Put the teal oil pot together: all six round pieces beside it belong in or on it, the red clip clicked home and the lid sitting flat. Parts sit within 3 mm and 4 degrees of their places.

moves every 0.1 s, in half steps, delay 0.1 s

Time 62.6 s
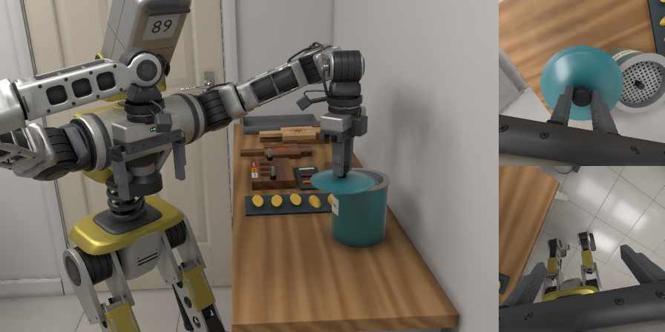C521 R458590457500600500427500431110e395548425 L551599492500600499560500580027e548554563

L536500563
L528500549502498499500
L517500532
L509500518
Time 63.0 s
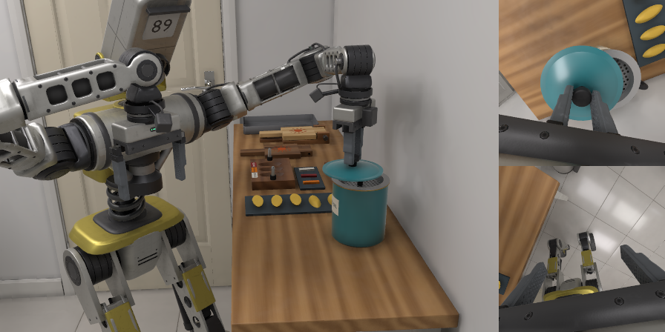C521 R458590457500600500427500431110e395548425 L559598506500600500559500580027e549557576

L506500509
hold
L500498500
hold
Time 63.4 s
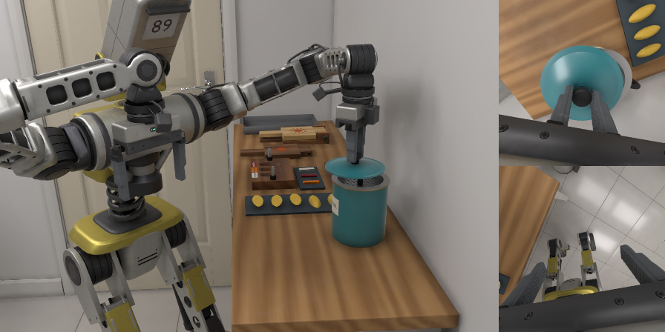C521 R458590457500600500427500431110e395548425 L561599508500600500559500581027e549558578

L501498502
L510498515
L523500530
L524510534
L520518529
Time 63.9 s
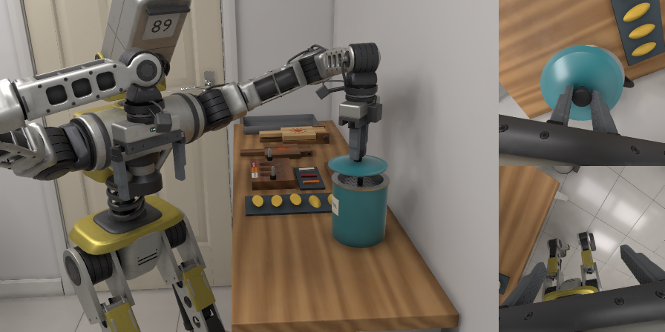C521 R458590457500600500427500431110e395548425 L564599512500600500559500581027e549559580

L511520517
L504518505
L500518500
L500518500
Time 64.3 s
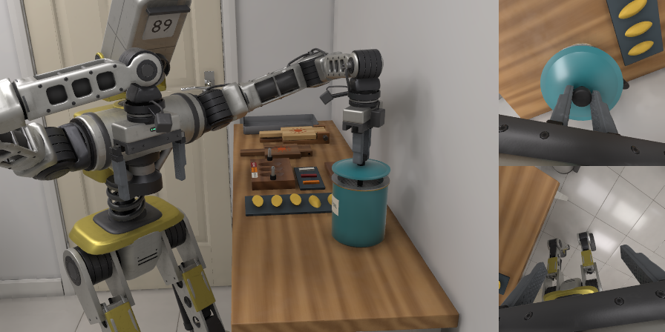C521 R458590457500600500427500431110e395548425 L566603515500600500559500581027e549562584

L500518500
L500516500
L500514500
L500512500500500500514
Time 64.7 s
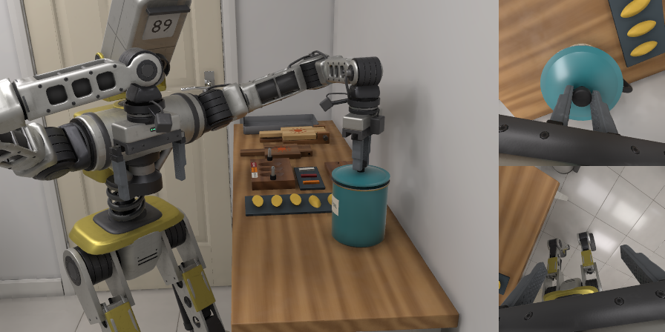C521 R458590457500600500427500431110e395548425 L566607515500600500559500581027e549563584

L500508500
hold
hold
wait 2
L500484500
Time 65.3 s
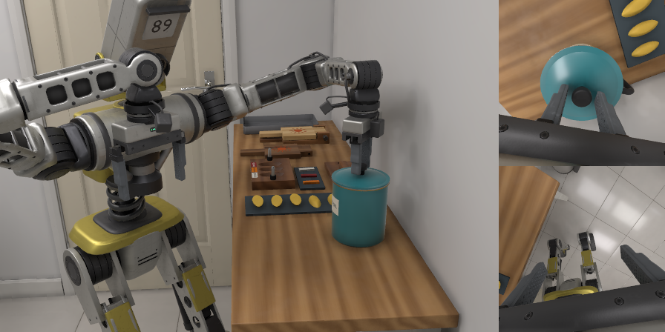C521 R458590457500600500427500431110e395548425 L566608515500600500559500581041e550564585

L500464500500500500540e496482495
L494444502500500500540e492474497
L488432507500500500540
L474432517500500500529
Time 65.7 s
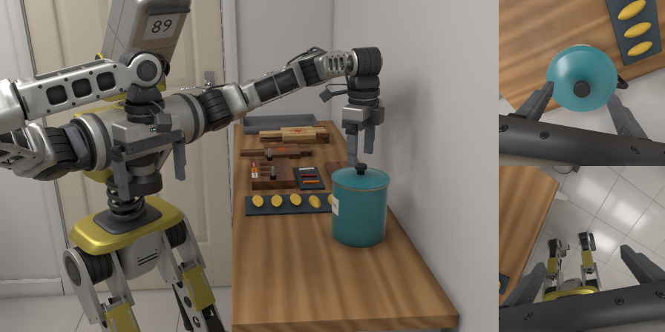C521 R458590457500600500427500431110e395548425 L565599516500600500559500581095e549561584

L462442524
L460458524
L467468520
L477480513
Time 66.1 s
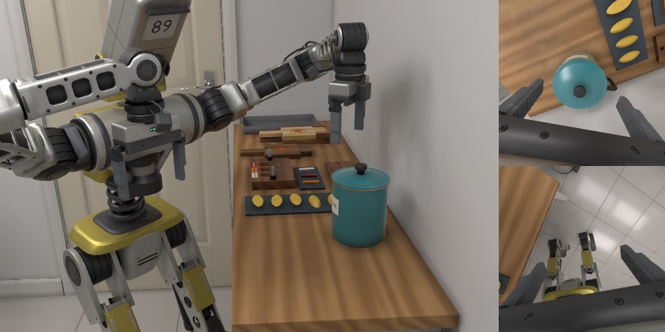C521 R458590457500600500427500431110e395548425 L558588520501600500559500581110e547558587

L486488508
L493494505
hold
hold
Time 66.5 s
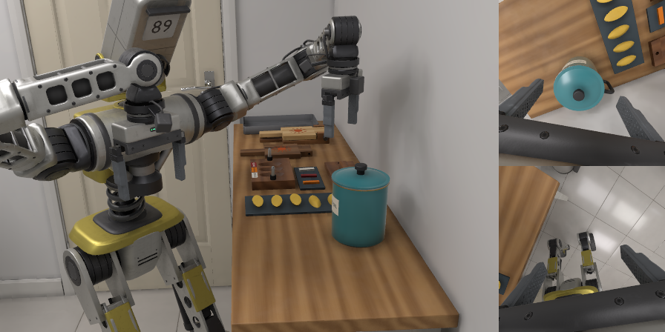C521 R458590457500600500427500431110e395548425 L555586522500600500559500581110e546557588

hold
hold
hold
hold
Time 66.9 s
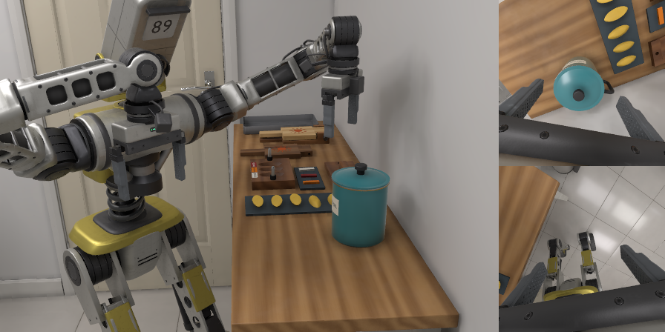C521 R458590457500600500427500431110e395548425 L555586522500600500559500581110e546557588

hold
hold
hold
hold
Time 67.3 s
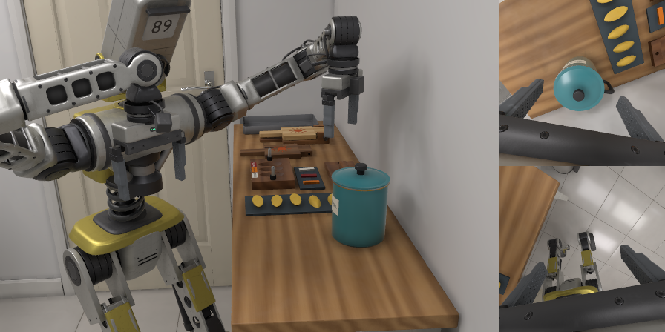C521 R458590457500600500427500431110e395548425 L555586522500600500559500581110e546557588

done
